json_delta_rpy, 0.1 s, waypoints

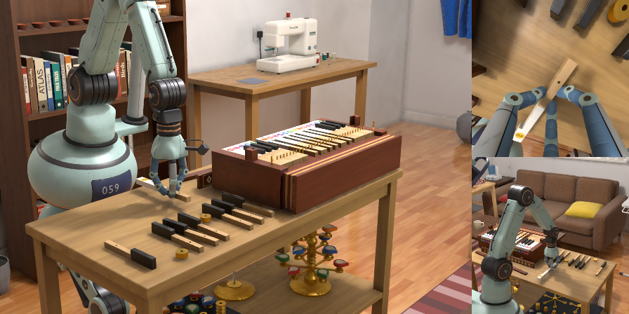R 376 -65 38, 0 0 -100, -2 -100 0, 16, tips 0 -15 148, 14 10 148, -13 10 148. Base. Camera 1543 -1056 602, -66 69 -30, 73 69 -1

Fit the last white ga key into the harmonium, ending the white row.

{"arm": {"position": {"x": 1.9, "y": 3.6, "z": 26.9}, "rotation": {"roll": 0.0, "pitch": 0.0, "yaw": 0.5}, "grip": 0.01, "thumb": {"thumb_x": 0.0, "thumb_y": 21.2, "thumb_z": -11.8}, "index": {"index_x": -6.7, "index_y": -15.1, "index_z": -6.3}, "middle": {"middle_x": 5.9, "middle_y": -15.1, "middle_z": -6.2}}, "base": {"forward": 0.0, "left": 0.3, "turn_left": 0.0}}
